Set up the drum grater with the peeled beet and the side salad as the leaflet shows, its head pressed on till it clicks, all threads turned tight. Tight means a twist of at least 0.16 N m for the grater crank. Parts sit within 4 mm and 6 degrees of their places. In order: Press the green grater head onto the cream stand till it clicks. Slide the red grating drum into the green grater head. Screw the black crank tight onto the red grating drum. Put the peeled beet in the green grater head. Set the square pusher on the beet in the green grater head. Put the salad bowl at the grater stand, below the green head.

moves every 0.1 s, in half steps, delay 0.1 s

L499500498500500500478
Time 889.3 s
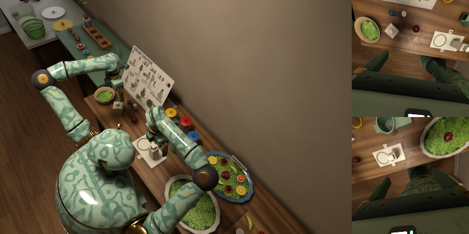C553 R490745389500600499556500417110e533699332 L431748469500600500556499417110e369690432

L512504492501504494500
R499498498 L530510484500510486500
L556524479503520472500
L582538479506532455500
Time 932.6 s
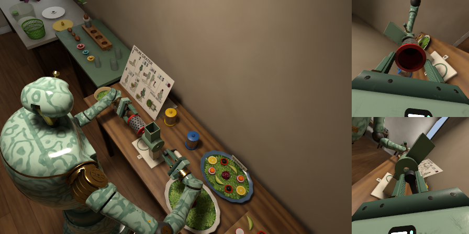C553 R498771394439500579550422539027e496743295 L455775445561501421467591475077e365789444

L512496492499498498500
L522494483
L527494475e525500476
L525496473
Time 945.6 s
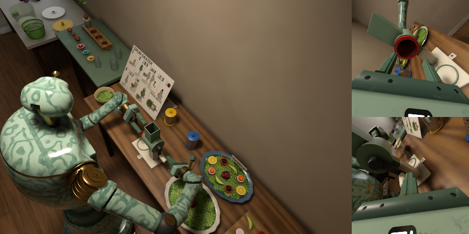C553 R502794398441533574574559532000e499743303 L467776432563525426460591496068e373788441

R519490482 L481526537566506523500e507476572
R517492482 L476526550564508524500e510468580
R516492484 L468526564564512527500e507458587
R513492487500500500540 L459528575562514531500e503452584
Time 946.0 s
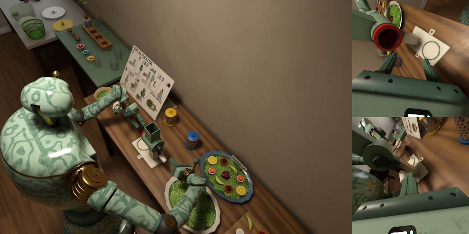C553 R506792394441533574574559532000e499742302 L463782440552567448446573541068e374783456

R509494492500500500540 L451530588560514532500e498446580
R506498494500500500540 L448530595558514533500e494448574
L450530591551516533500e497454560
L457530577546514532500e497454550
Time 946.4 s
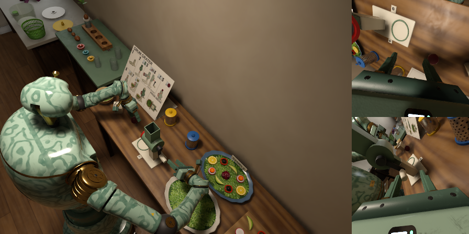C553 R508791392441533574574559532049e500741301 L453789459529594482439533572068e374772473

L473524549533510524500e499460539
L486516526520506516500
L494508509507504507500
hold
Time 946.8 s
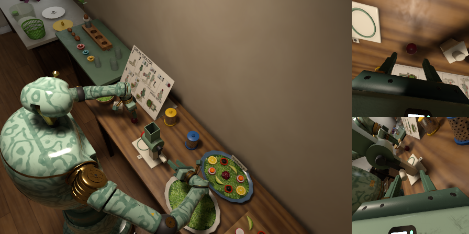C553 R508791392441533574574559532049e500741301 L447794471510599506442501582068e374765481

L499500498500500500500
hold
L499502498
R500498500 L502518499
L503538501
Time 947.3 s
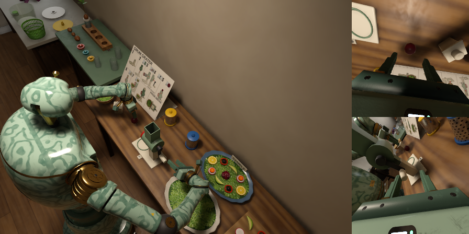C553 R508791392441533574574559532049e500741301 L447795472510599506443500582068e374765481

L506556501
L507566503
L505564504
L505554504502500499500
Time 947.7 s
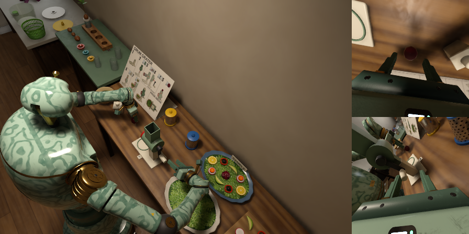C553 R508791392441533574574559532049e500741301 L448806472509599506443500582068e373771475

L504538502
L503522501
hold
hold
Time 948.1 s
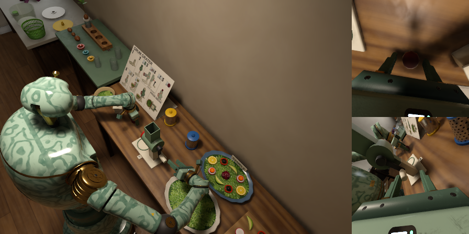C553 R508791392441533574574559532049e500741301 L449815473510599506443500582068e372774472

hold
L497500499500500500471
hold
L500498500
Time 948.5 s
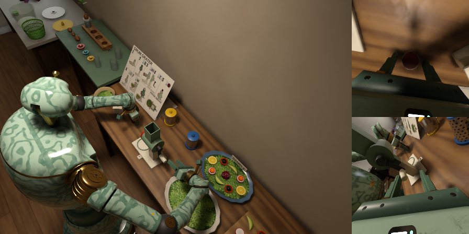C553 R508791392441533574574559532049e500741301 L449816473510599507443500582050e372774472

hold
hold
L500500500500500500496
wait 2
L499488498e502502496
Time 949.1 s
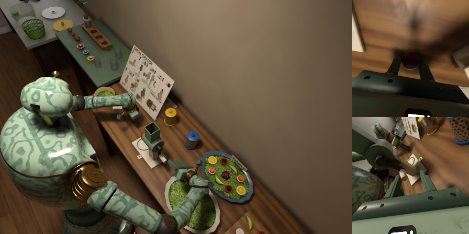C553 R508791392441533574574559532049e500741301 L449816473510599507443500582043e372774472

L498470497
L498438497
L500410493
L511394476500498500500
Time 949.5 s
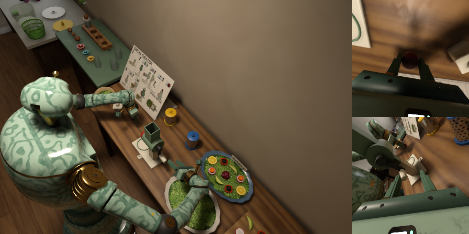C553 R508791392441533574574559532049e500741301 L449806472510599507443500582043e373773473

L522392461498492501500e553416561
L528396452498478501500e563388566
L530398448498464501500e570378552
L532400443498454501500e577380528
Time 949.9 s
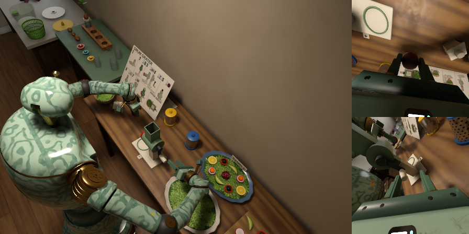C553 R508791392441533574574559532049e500741301 L454784464509599508434500575043e383756485

L534400436498448501500e582382508
L537404432498446501500
L539406428498444501500
L541408425498440501500
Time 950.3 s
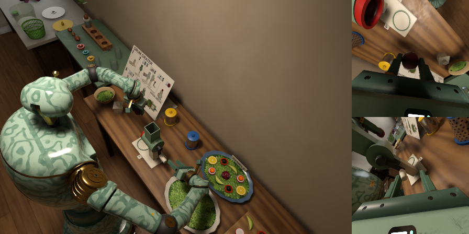C553 R508791392441533574574559532049e500741301 L461763450505599511410500544043e400730488

L542412422499438498500
L542418419499438498500e561398433
L543424416500436500500e553410424
L541434417500438500500
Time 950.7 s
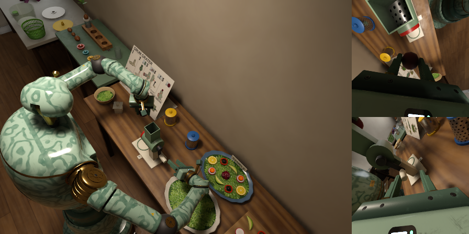C553 R508791392441533574574559532049e500741301 L471744433499599512400500498043e415704477

L540448423499444498500
L538462427499452498500
L530478434499464498500e530480427
L520492455499480498500e522502454
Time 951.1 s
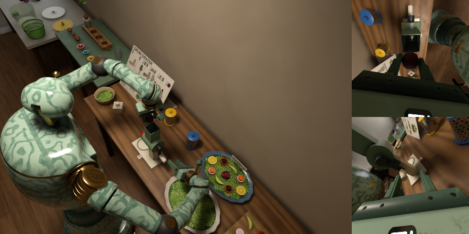C553 R508791392441533574574559532049e500741301 L479734416495599511409500459043e424689458

L509506482e511508483
Le502504499
L498502501
hold
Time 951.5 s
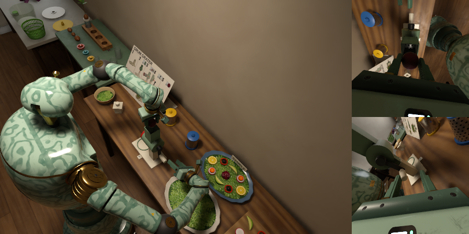C553 R508791392441533574574559532049e500741301 L481735412495599510411500454043e427690451

hold
hold
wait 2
L499512503
L501526504
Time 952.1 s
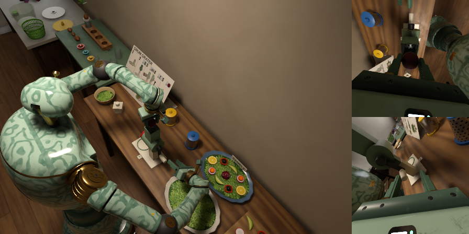C553 R508791392441533574574559532049e500741301 L481735412495599510411500454043e427690451

L502530506
L501530504
L498526501
L497520499500500500511
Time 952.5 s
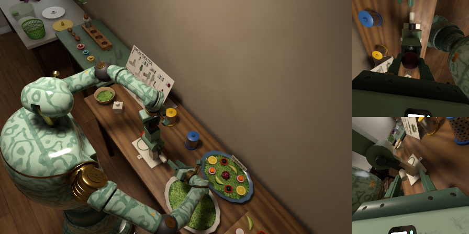C553 R508791392441533574574559532049e500741301 L482741413495599510411500454043e428694453

L498510501
hold
L499500498
hold
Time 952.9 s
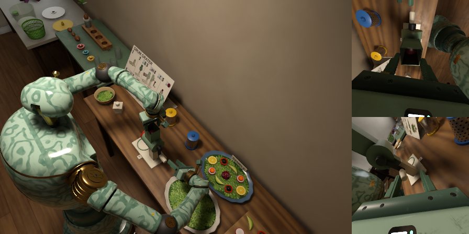C553 R508791392441533574574559532049e500741301 L482744413495599511411500454054e428696454

hold
hold
L498484501
L497470502500500500496
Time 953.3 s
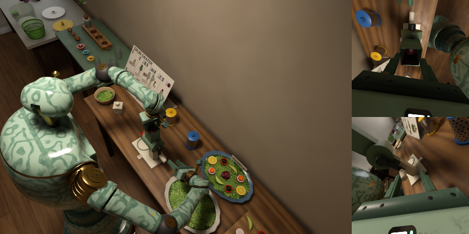C553 R508791392441533574574559532049e500741301 L482744413495599510411500454054e428696454

L490458514
L478460532497500499500
L458492559494500499500
L442530582493500497500e447536605
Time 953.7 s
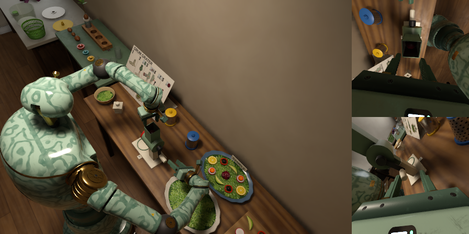C553 R508791392441533574574559532049e500741301 L480738415495599510411500454050e425691457

L434550592493500497500
L432556593493500497500
R499498498 L433554590496502498500
L429554591496502498500
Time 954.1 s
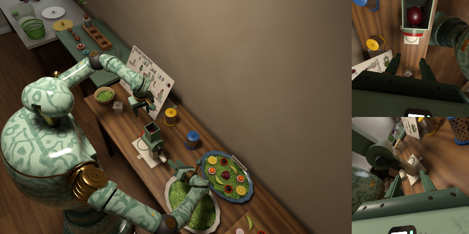C553 R508791392441533574574559532049e500741301 L468744433498600505411500454050e412700480

L430554593494500499500
L430554593e402560558
L430554593497500499500
L431552592496500498500
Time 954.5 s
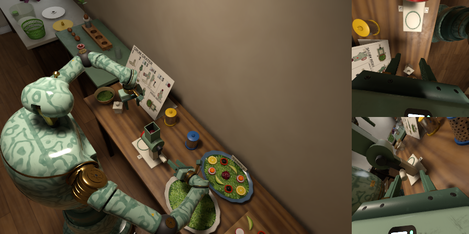C553 R508791392441533574574559532049e500741301 L451757456500600500411500455050e391712496

L430550590496500498500
L429550591497500499500
L431550592497500499500
L431552592496500498500
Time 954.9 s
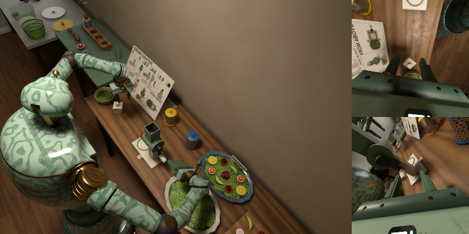C553 R508791392441533574574559532049e500741301 L438767474502600497411500455050e367722502

L436550581496502498500
L444548571496502498500
L463534546497500499500
L483520521
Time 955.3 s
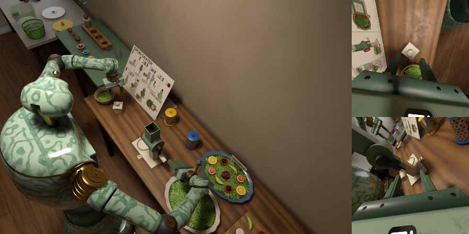C553 R508791392441533574574559532049e500741301 L424779492503600494410500456050e348727501

L496508505500500500500
L500502500
hold
hold
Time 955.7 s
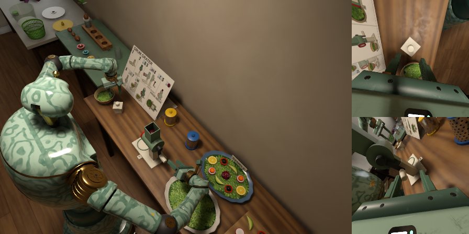C553 R508791392441533574574559532049e500741301 L421783497503600492410499456050e346728501

hold
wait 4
L502518496
L503540493
L504558492499502498500
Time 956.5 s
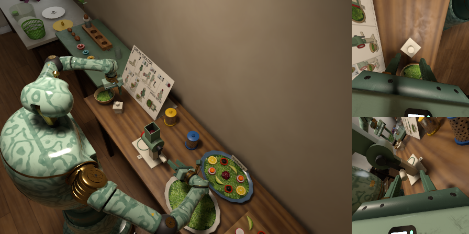C553 R508791392441533574574559532049e500741301 L421786497503600492410499456050e346729501

L503566491
L502562492
L501550494502500499500
L502534496
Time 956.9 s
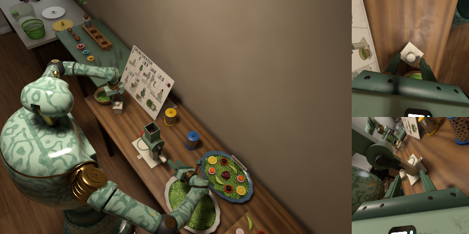C553 R508791392441533574574559532049e500741301 L422799495504600492410500457050e347735499

L501520497
hold
hold
hold
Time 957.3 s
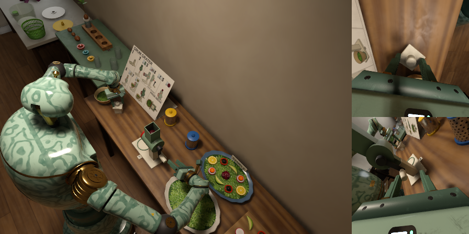C553 R508791392441533574574559532049e500741301 L422803494504600492410500457050e348737499

L498500501500500500462
hold
hold
L499498498
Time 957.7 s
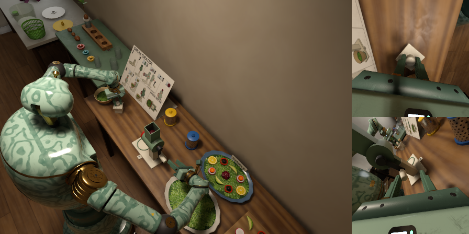C553 R508791392441533574574559532049e500741301 L422803495504600492410500457024e347737499

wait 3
R501494494 L500490500
R503488486 L500478500
R508476473 L498458501
R513466462500502500500 L502438499500498500500
